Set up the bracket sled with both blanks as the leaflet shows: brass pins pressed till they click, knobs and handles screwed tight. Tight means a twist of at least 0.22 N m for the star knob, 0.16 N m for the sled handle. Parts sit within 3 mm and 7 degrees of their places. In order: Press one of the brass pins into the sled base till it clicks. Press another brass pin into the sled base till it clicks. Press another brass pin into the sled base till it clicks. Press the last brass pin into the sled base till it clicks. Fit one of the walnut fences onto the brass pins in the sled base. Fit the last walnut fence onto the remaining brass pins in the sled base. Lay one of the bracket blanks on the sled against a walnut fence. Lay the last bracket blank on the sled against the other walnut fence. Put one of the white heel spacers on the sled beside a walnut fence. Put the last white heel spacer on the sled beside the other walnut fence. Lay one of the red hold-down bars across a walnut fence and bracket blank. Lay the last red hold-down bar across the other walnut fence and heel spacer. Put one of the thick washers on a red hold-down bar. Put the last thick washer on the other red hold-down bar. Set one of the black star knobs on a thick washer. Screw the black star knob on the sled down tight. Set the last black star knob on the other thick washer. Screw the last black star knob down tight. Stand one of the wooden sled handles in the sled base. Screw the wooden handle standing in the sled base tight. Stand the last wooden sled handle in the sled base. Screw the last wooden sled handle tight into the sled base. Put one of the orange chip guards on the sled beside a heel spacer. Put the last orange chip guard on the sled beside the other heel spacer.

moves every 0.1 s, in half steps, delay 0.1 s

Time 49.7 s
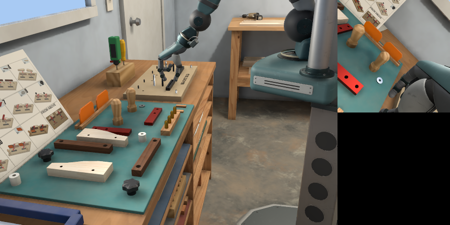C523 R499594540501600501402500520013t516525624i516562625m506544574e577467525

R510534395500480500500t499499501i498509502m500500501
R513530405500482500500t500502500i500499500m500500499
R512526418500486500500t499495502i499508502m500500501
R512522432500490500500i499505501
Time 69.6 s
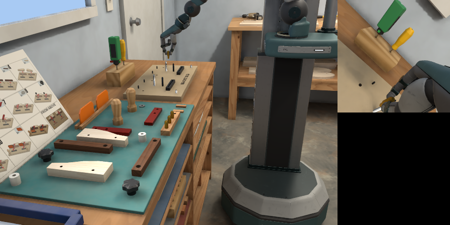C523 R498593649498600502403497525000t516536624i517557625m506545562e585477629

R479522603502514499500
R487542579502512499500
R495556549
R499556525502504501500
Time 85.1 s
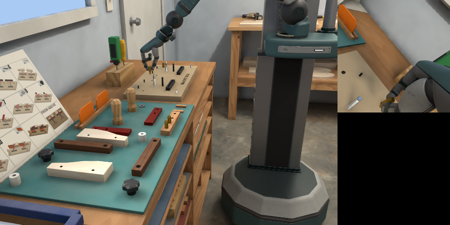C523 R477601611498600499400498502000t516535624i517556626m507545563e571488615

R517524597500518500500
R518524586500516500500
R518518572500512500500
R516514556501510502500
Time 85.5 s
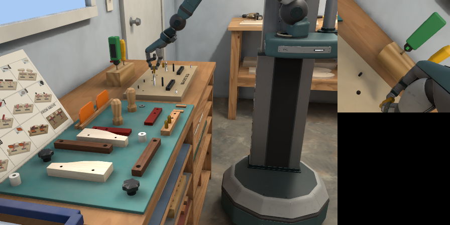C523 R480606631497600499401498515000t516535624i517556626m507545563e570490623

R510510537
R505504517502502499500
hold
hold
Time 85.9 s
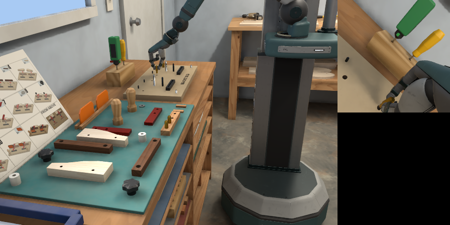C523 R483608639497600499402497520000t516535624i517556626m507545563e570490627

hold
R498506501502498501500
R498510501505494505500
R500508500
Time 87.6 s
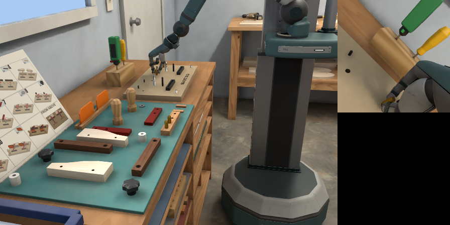C523 R482613640495600502402494517000t516535623i516555625m507545562e568493627

R502522499
R502524499
R500520500
hold
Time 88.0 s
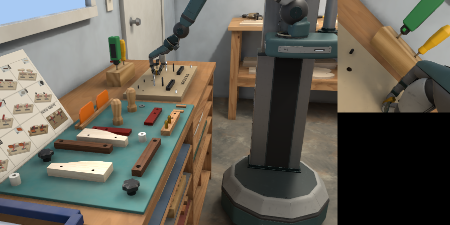C523 R482615640494600502402494517000t516535623i516555625m507545562e567494627

Rt502524491i505474488
R500502500
hold
hold
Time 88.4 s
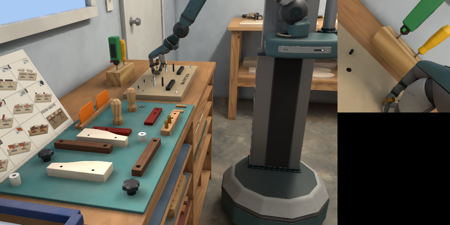C523 R482614640495600502402494517000t516535624i516555626m507545562e567494627

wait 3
R502502499t501513496i502487495
R502500499t500501500i500499500
R502500499t500498500i500502500
Rt500496500i500504500
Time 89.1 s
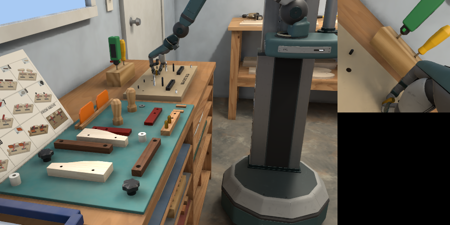C523 R482614640495600502402495517001t516534624i516555626m507545562e567494627

Rt500493500i499508499m500500502
Ri499509499m500499507
Rt500499500i499506499m500499505
R500496500i500502500m500498505
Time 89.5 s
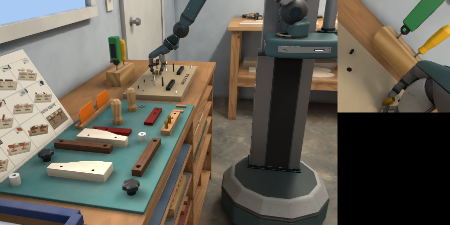C523 R482614639495600502402495517011t516528624i515563625m507544565e567494627

R500486500m499500505
R500474500m499500505
R500466500m500501504
R500466500
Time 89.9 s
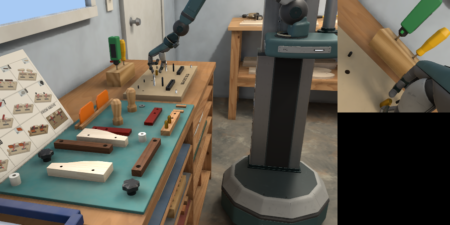C523 R482611639495600502402495517010t516529624i515565625m506543572e569492627

R500480500m500500502
R500494500
hold
hold
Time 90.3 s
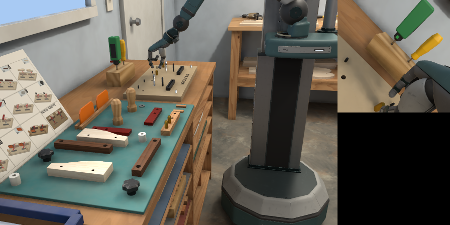C523 R482607639495600502402495517010t516529624i516565625m506543574e571489626

R491492467500494500500t499499500i499500500
R479486433499488498500
R473482412499484498500
R475482403500482500500
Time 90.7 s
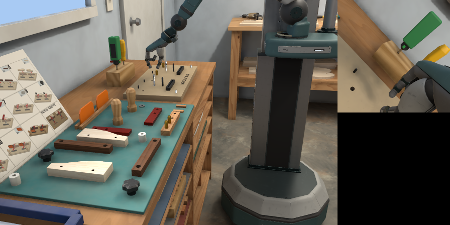C523 R480605633495600502401495513010t515529624i515565625m506543574e570489623

R478480398500482500500
R480482393499482498500
R484484392499482498500
R488488391500482500500
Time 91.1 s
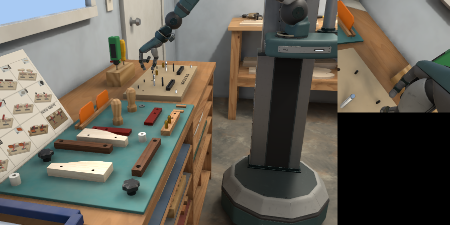C523 R475601611496600501400496499011t515528624i515565625m506543574e570489615

R493490392500482500500
R496492391499482498500
R500494390499482498500
R505498391500482500500
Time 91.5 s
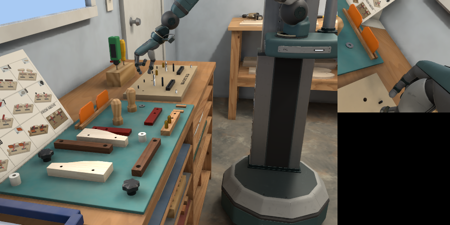C523 R472599585497600501401498483011t515528624i515565625m506543574e569491605

R509498392498482501500
R511498391500484500500
R515500392499484498500
R520502393499482498500
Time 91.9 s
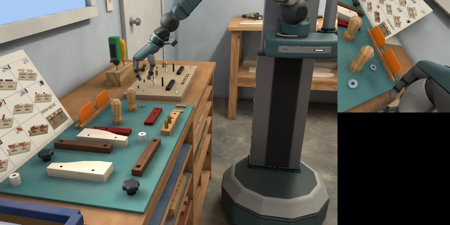C523 R474598562498600500405498470011t515528624i515565625m506543574e569493596

R524502394500482500500
R528502392500482500500
R530504394500484500500
R533506397500484500500
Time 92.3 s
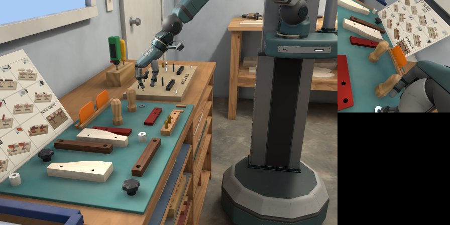C523 R479599539499600500410499457011t515528624i515565625m506543574e570496586

R538510398499484498500
R540510399500484500500
R543512403500484500500
R544514407500484500500
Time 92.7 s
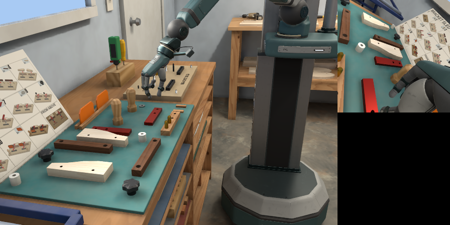C523 R487601518499600500416500446011t515528624i515565625m506543574e572501577

R545514415500486500500
R542512426500488500500
R534510443500490500500
R527508457500494500500
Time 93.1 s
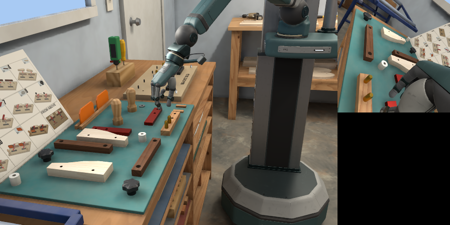C523 R495604500500600501422500438011t515528624i515565625m506543574e574505568

R516504475
R506502490500500500500
R501500498500500500500
hold
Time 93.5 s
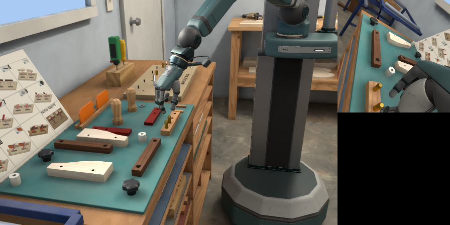C523 R498605496500600500423500436011t515528624i515565625m506543574e576507566

hold
hold
R500520500
R500538500
R500540500
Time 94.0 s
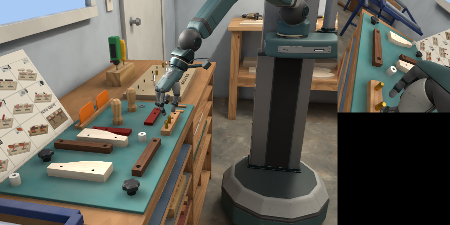C523 R498608496500600500423501436011t515528624i515565625m506543574e575508565

R500532500
R500518500
hold
hold
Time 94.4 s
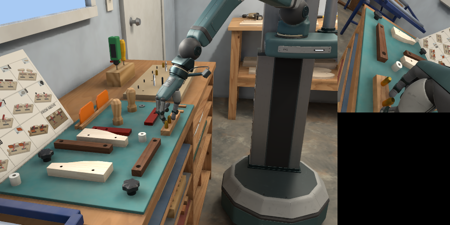C523 R498613496500600500423500436011t515528624i515565625m506543574e574512564

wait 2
Rt500505500i500495500
hold
Rt500505500i501495500
Rt500504500i501494500
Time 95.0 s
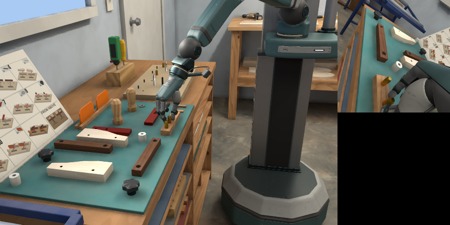C523 R498613496500600500423500436006t515531624i515562626m506543574e574512564

Rt500504500i501495500
Rt500504500i500495500
Rt500504499i500496499
Rt501510496i501490496m500500497
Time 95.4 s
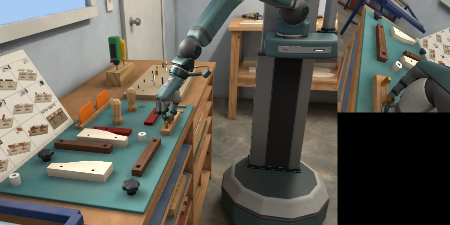C523 R498613496500600500423500436002t515534625i516558626m506543574e574512564

Rt502516494i503484493
Rt502517494i503484493m500500497
Rt502517494i503484493m500500497
Ri503484494m500500497
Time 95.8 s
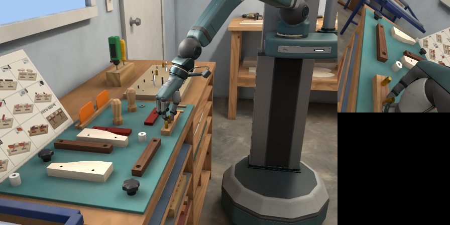C523 R498614496500600500423500436000t515535624i516556625m506543572e574512564

Rm500500497
Rm500500497
hold
R501494502m500500497
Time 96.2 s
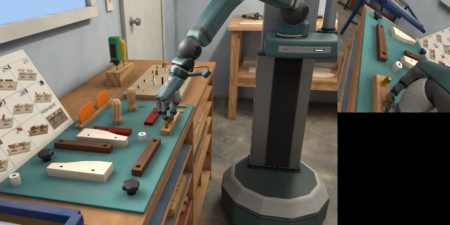C523 R498614496500600500423500436000t514536624i517556625m506543568e574512564

R495470512498502501500
R484448525498504501500t504516494m500500497
R471450554500508500500
R458462578500514500500
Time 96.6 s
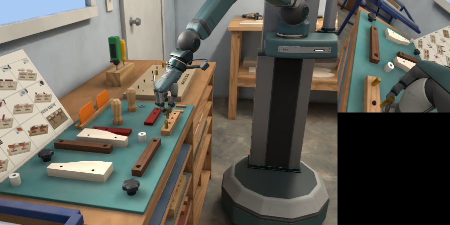C523 R496608498500600500422499437000t514536624i517556625m506544565e575508566

R454476590500516500500m500501498
R456482593500516500500
R457484597500518500500
R460488601500518500500
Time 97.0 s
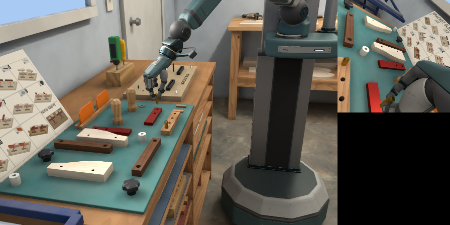C523 R486601519499600499415499448000t514536624i517556626m506545563e573501575

R464492601500516500500
R467494603500518500500
R469494604500518500500
R474496607500518500500t505516495
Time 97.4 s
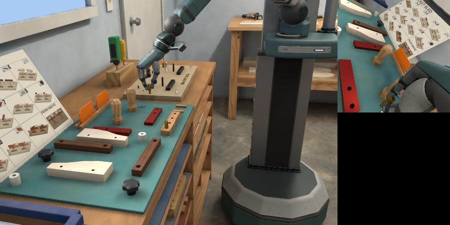C523 R480599538499600499409499459000t514536624i517556626m506545563e571496585

R478498608500518500500
R482498607500518500500
R485498608500518500500
R487500610500518500500
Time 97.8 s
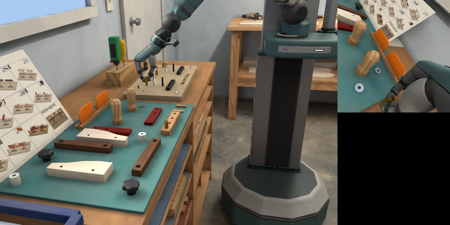C523 R475599564499600498404498473000t516536624i517556626m506545563e570493594

R493500608501518502500
R495500609501518502500
R500500610502518499500
R504502609502518499500
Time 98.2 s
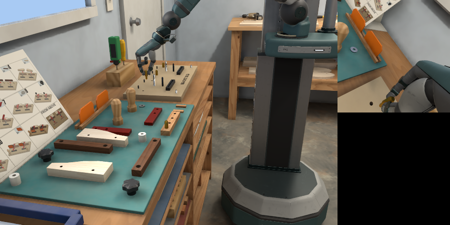C523 R474599584497600498401497485000t516536624i517556626m506545563e570490604

R509504607500518500500
R513508604500518500500
R513520592500516500500
R510530574501512502500
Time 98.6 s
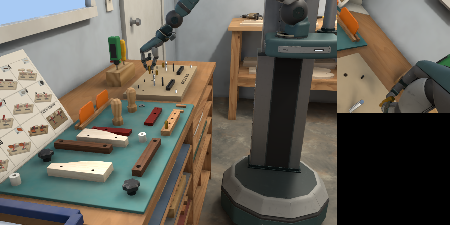C523 R476600609497600499400497501000t516536624i517556626m506545563e571488613

R506538544500508500500
R502538516
R501526504
hold
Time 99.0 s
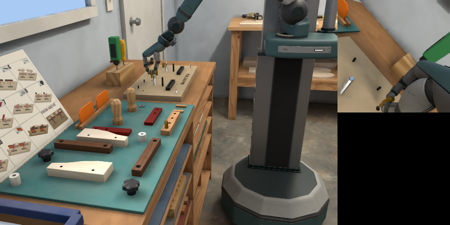C523 R478608617497600499400497506000t516536624i517556626m506545563e568491617

hold
hold
R499504502503496503500
R499508502505494505500
R501506502
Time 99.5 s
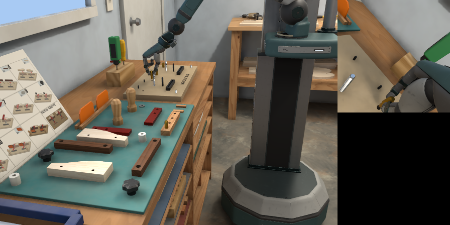C523 R477609617496600500400496504000t516536624i517556626m506545563e567492617

hold
hold
R500502500t504519493i502481492
R500504500t505524490i503477489
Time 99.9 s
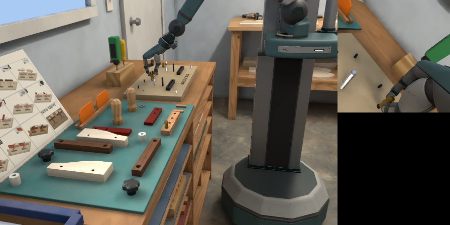C523 R477610617495600501400495503000t516536624i517556626m506545563e567492617

R500508500t505525490i504476489
R502510499
R502510499i504475488
R499508498
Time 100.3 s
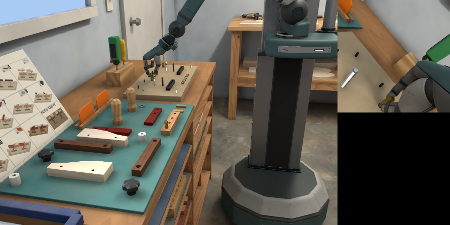C523 R478611617495600501400495503000t517536624i517556625m506545563e566493617

R500510500
R500512500
R500514500
R502512499
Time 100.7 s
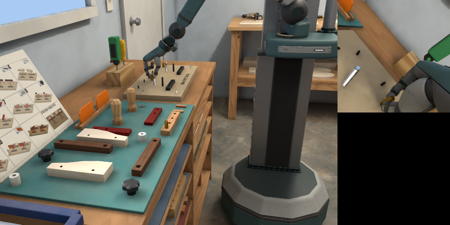C523 R477613617495600501400495503000t517536624i517556626m506545563e566494617

R502516499
R500518500500498500500
R502520499
R502522499
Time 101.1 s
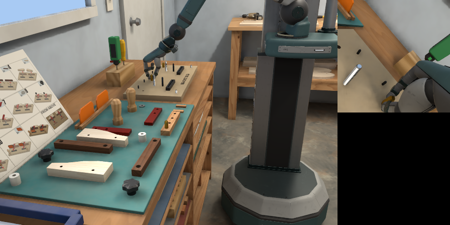C523 R477614617494600501400494502000t517536624i517556625m506545563e565495617

R500520500
R502520499
hold
R498502499500500500500t502525489
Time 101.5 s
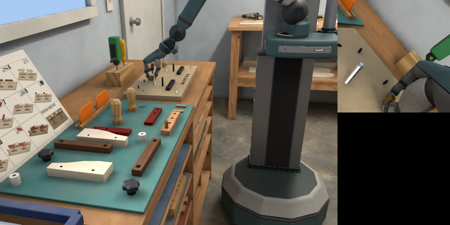C523 R477615617494600502400494502000t517536624i517556625m506545563e565496617

R500502500
hold
R500504500
hold
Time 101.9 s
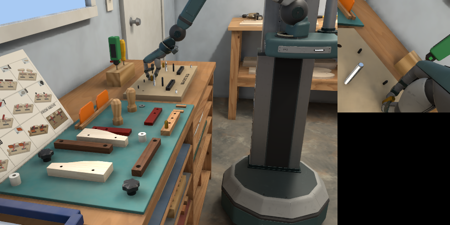C523 R477615617494600501400494502000t516536624i517556625m506545563e565495617

hold
R500504500499500498500t502524490i503476489
R502502499t501512496i501488496
R502500499t500499500i500501500
Rt500497500i500502500
Rt500495500i500504500
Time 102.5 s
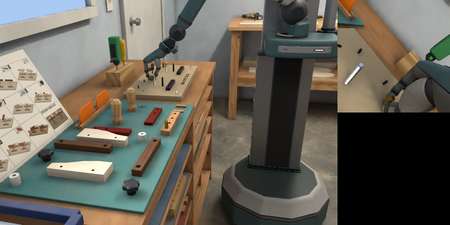C523 R478614617494600501400494503000t516535624i517557626m506545563e565495617

Rt500494500i499506499m500499503
R500500500t499496500i498506499m500499504
Ri498504500m500499508
R500498500m500501505
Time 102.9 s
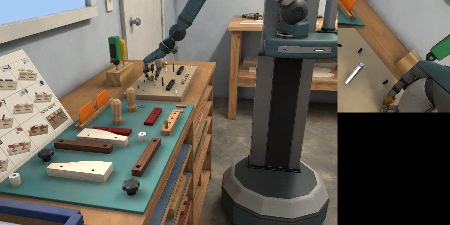C523 R478615617495600501400495503009t516530624i516563625m506544565e565495617

R500486500m500500504
R500474500i500499500m500500502
R500466500m500500502
R500466500m500500502
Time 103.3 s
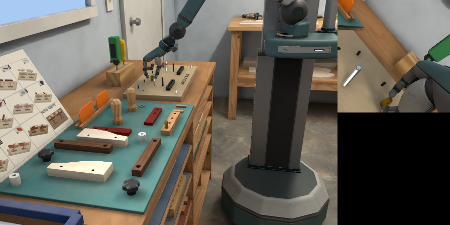C523 R478612617495600501400495503010t515529624i515565626m506543570e566493617

R500480500m500500502
R500492500m500500502
Rm500500502
hold
